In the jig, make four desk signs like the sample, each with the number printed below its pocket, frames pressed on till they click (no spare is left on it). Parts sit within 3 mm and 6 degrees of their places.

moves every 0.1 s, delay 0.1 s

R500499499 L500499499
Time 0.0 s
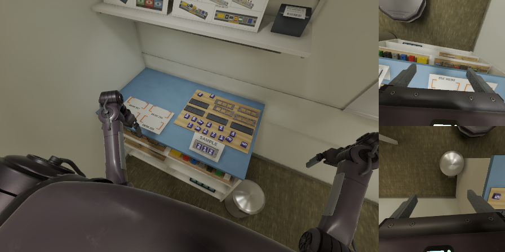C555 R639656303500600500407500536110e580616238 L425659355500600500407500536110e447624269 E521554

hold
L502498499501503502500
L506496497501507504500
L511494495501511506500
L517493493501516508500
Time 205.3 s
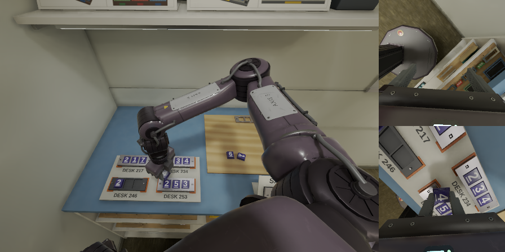C546 R471647321501600499547500588032e540550339 L448656250488599500437493578110e463618165 E466546

R440501490501477501500e439488484
R443502490501478501500e441493478
R452503491500481501500e455500480
R463504493500485501500
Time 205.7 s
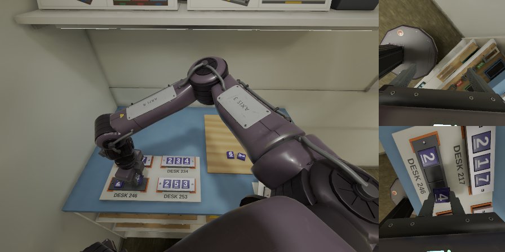C546 R445648317500600500514500599032e513547333 L448656250488599500437493578110e464618165 E466546

R479503496500492500500
R491501498500496500500
R498500499
hold
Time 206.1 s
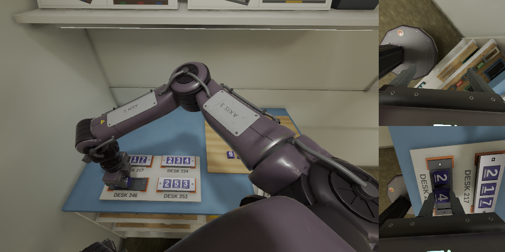C546 R436649315500600500502500600032e503548327 L448655250488599500437493578110e464618165 E466546

hold
R502505501
R502510501
R501510500
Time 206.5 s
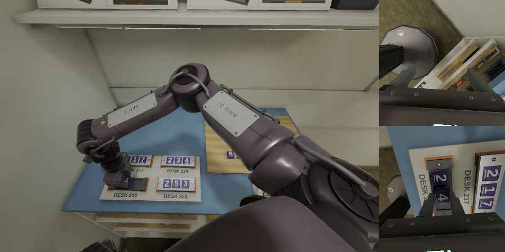C546 R437650316500600500502500600032e502549327 L448655250488599500437493578110e464618165 E466546

R501507500
R501505500
R501504500
hold
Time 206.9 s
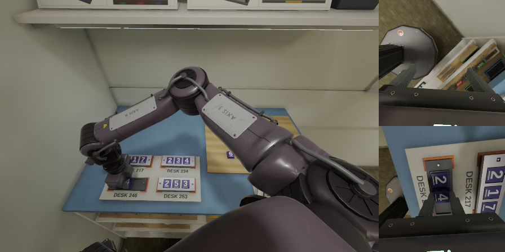C546 R437654316500600500502500600032e502551327 L448655250488599500437493578110e464618165 E466546

hold
R501500499
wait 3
R501500500500500500510
R501500500500500500508
hold
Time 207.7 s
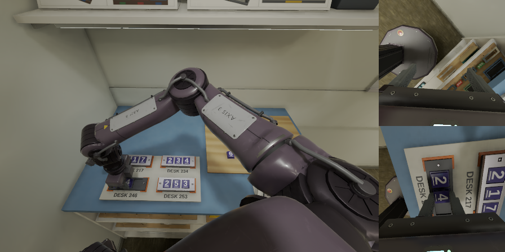C546 R437654316500600500502500600032e502551327 L448655250488599500437493578110e464618165 E466546

hold
R501499499
hold
R501495499
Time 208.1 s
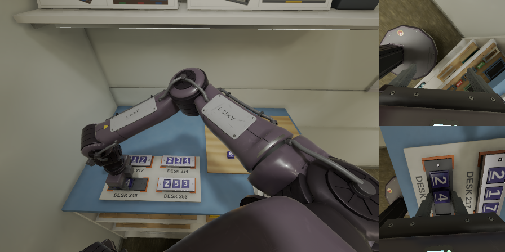C546 R437654315500600500502500600040e502551327 L448655250488599500437493578110e464618165 E466546

R501490500
R502487500
R504487501
R512488503500500500504
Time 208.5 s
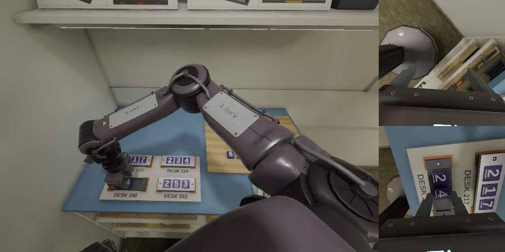C546 R437650316500600500502500600040e503550327 L448655250488599500437493578110e464618165 E466546

R523490507
R536493511
R547496514
R553497516
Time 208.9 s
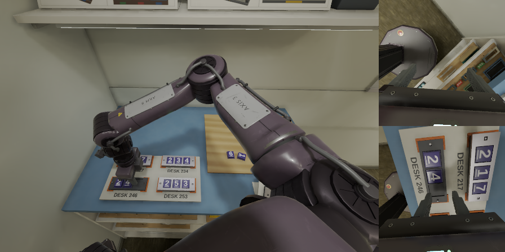C546 R449647320500600500502500600044e512546332 L448655250489599500437493578110e464618165 E466546

R555499517
R555500517500501500500e552495510
R555499516e551494505
R555499516e553495501
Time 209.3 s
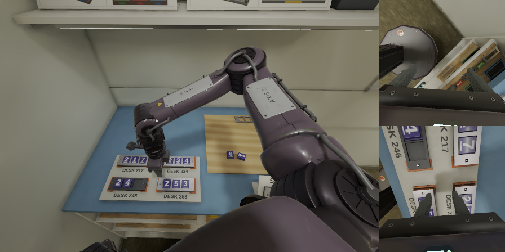C546 R473647327500600500503500600044e535544338 L448656250488599500437493578110e464618165 E466546

R555500517
R555500517
R555499516
R555499516e555509483
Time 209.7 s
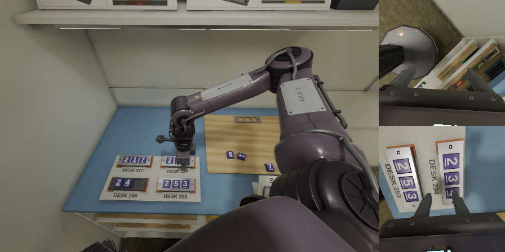C546 R497647335500600500503500600044e560543337 L448656250488599500437493578110e463618165 E466546

R554500516e555512478
R555500517
R554499516
R554499516
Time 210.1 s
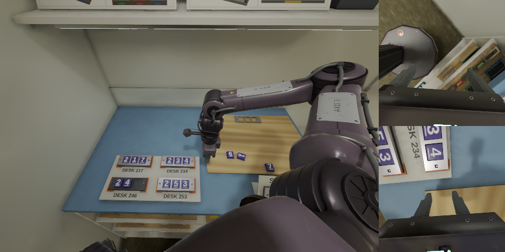C546 R522647343500600500503500600044e584548327 L448655250488599500438493578110e463618165 E466546

R553501516
R547502515
R538503511
R526503507
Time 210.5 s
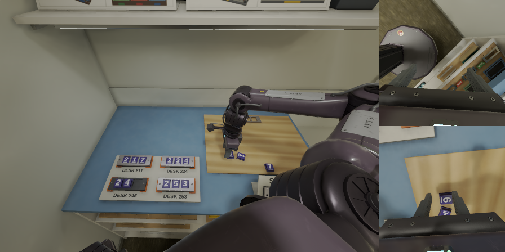C546 R544648350500600500503500600044e600553313 L447656250488599500438493578110e463618165 E466546

R514501504
R506500501
hold
hold
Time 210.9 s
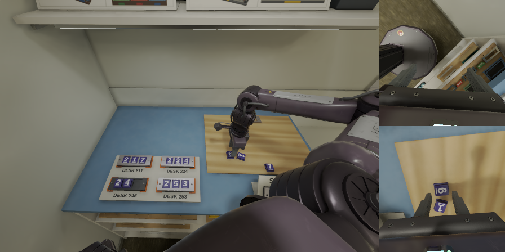C546 R550649352500600500503500600044e604555309 L447656250488599500437493578110e463618165 E466546

hold
hold
R499499499
R498499499
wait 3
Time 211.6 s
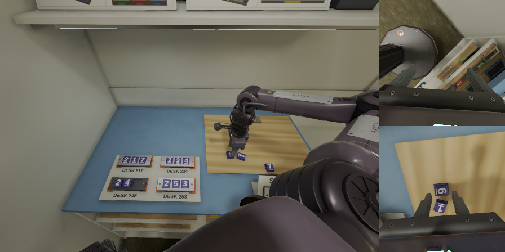C546 R549649352500600500503500600044e603555309 L447656250488599500437493578110e463618165 E466546

R499505498
R499512498
R500515498
R500513499
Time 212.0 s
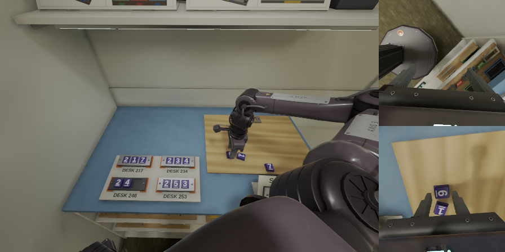C546 R549652352500600500503500600044e603554310 L447656250488599500438493578110e463618165 E466546

R499509499
R500505498500500500460
R500502498500500500460
R500500499500500500460
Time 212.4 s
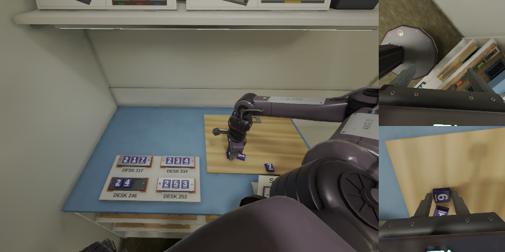C546 R549656351500600500503500600044e601554312 L447656250488599500437493578110e463618165 E466546

hold
hold
R500499498501500500467
R500498498
